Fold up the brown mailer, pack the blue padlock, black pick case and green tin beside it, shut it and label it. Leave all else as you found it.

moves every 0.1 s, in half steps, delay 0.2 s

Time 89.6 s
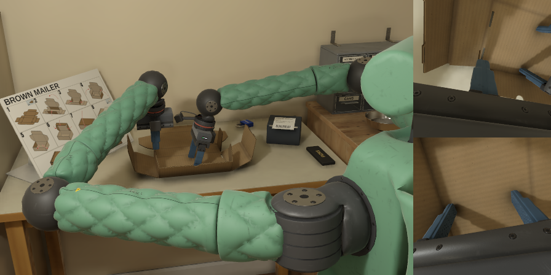C522 R485670610472596495483500599095e625598618 L455646603497599516598500518000e415625478

L481496605496500499500e539492597
L480502602497500501500
L483506602497500501500
L483510602496500499500
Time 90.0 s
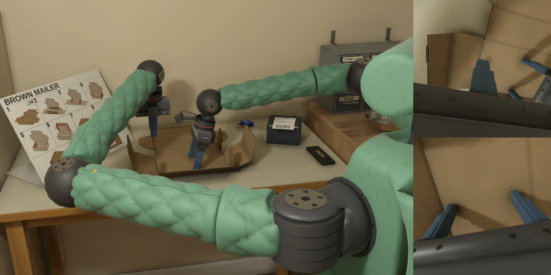C522 R485670610472596495483500599095e625598618 L451646625498599512598500518000e423622497

L482518600496500499500
L485534584497500501500e554506581
L490550563499500502500e545514566
L494554527499500502500e523522530
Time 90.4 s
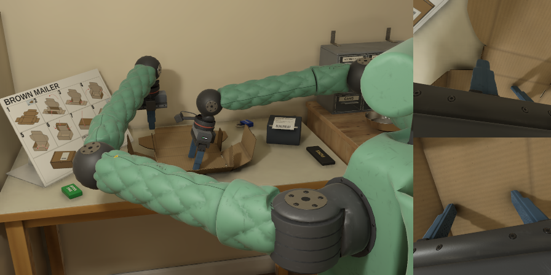C522 R485670610472596495483500599095e625598618 L448651644499600509598500518000e434622516

L501550496
L501534484
L504518486
hold
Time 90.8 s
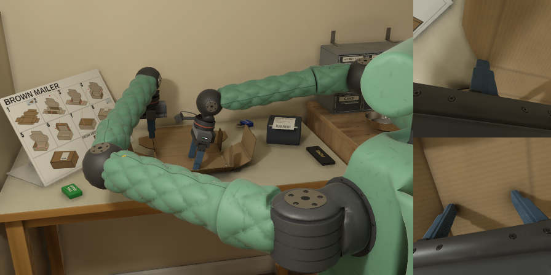C522 R485670610473596495483500599095e625598618 L447662646498600508598500518000e435626517

hold
hold
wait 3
L502498497
hold
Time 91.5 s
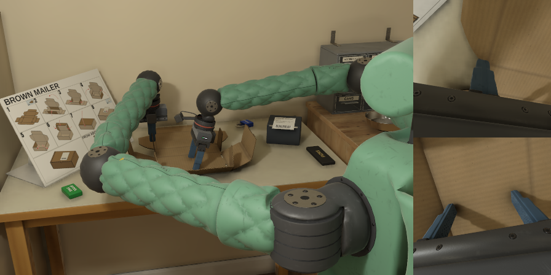C522 R485670610472596495483500599095e625598618 L447662645498600508598500518000e434626516

L501498498
hold
hold
L506490494502500501500
L509480487504502501500
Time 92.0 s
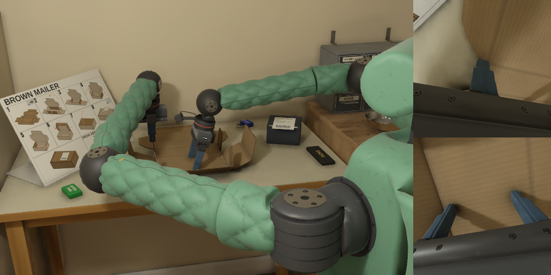C522 R485670610472596495483500599095e625598618 L447663645498600508598500518000e434627516

L508466477507502500500
L509458468509500501500
L510458456511500502500
L511464447511500502500
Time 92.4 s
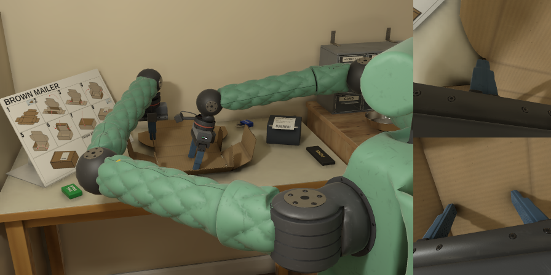C522 R485670610472596495483500598095e625598618 L449656641498599514599500517000e430625510

L510478442509500501500
L511490443509500501500e474506452
L512500446508500503500
L513506448506500502500
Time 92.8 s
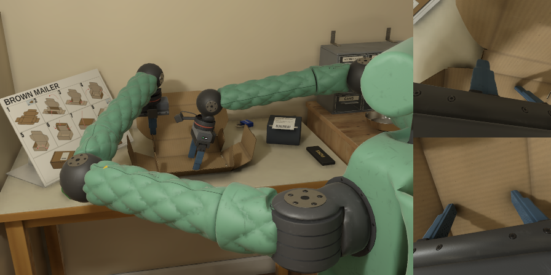C522 R485670610472596495482500598095e625598618 L450651631496597522599500517000e423625498

L511514454507500500500
L508520459507500500500
L507528471
L505532482500500500500
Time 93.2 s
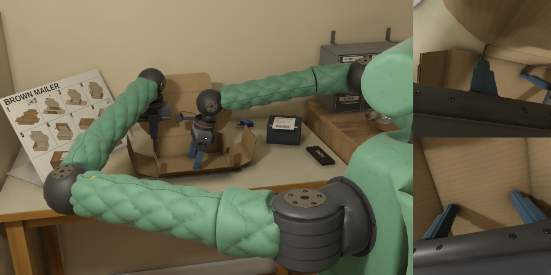C522 R485670610472596495482500598095e625598618 L452651621495596529599500517000e418628487

L503528495500500500500
hold
L503522507
hold
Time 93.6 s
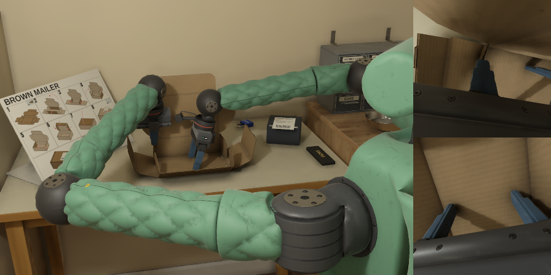C522 R485670610472596495482500598095e625599618 L453653617494595530599500517000e417629484

R499516497
R502472497
R509422494501500498495e502464494
R535394480502500489500e509436489
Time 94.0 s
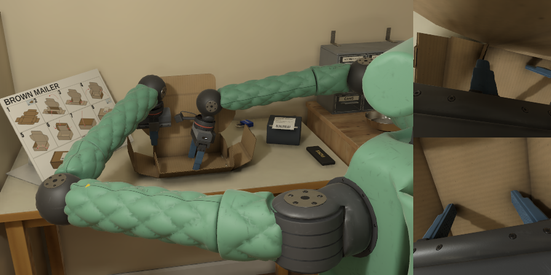C522 R485669610473596495483500598095e625598618 L452653617494595530599500517000e417629484

R563398460504500479500e512428486
R583422447507500471495e511430483
R599438445507500468500e518434483
R611468466503500473495e544460495
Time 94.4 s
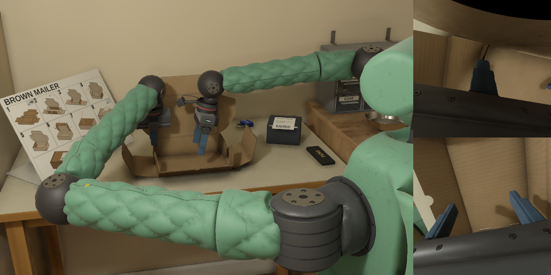C522 R496648603486599498482499598085e629582615 L452654617494595530599501517000e417629484

R612498490502500482500e563488506
R573532505e540518512 L505518503
R526548515e507532512
R497534534e487528508
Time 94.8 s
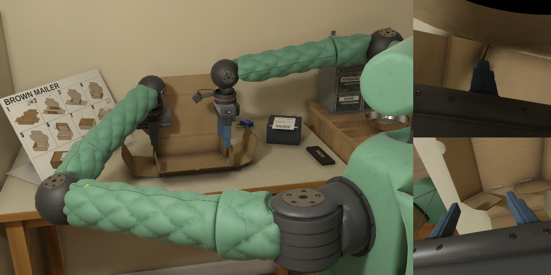C522 R515646599499600501482499598080e641576615 L452654617494595530598501517000e417629484

R490508551e487520506
R492498555e489518505
R495504552e487524506
R494512546e485522504
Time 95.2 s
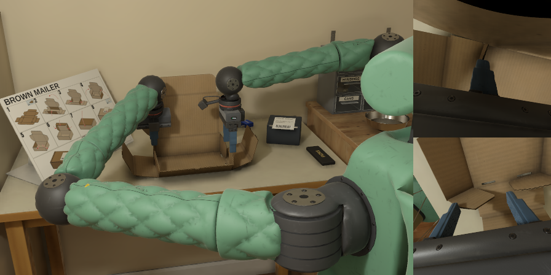C522 R515651607500600500482500598080e640579616 L452654617494595530599500517000e417629484

R495516537
R497522527
R500526514
hold
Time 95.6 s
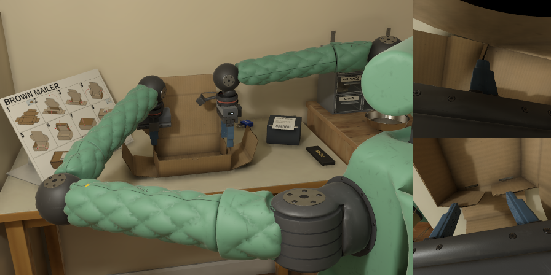C522 R513652616500600499482501598079e639582617 L453654617494595530599500517000e417629484

hold
hold
R502518497 L503490502
L501462496500500500509
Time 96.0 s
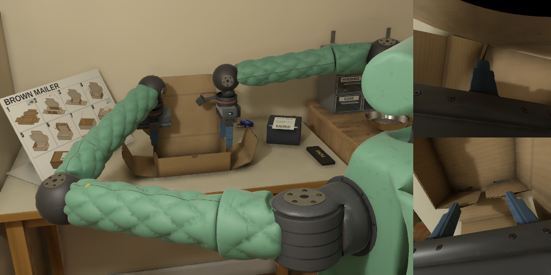C522 R513653617500600499482501598079e639583617 L453654617494595530599500517000e417629484

L492434461502500497500e491478477
L476424427504500493508e479478438
L442438433514498493500e476494420
L411462460524498492497e480512417
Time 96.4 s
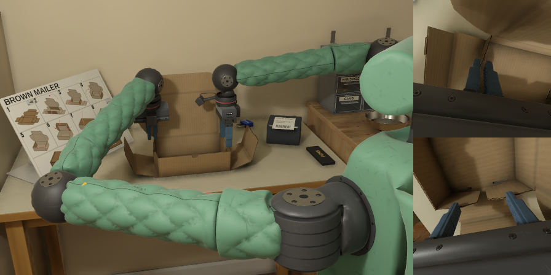C522 R512653617500600499482501598079e638582617 L448641608497594533598497517008e414625476

L391476480530498491500e483520417
L395492493532496492500e488524427
L428534503532496485500e493542438
L473576508530496477500e498554446
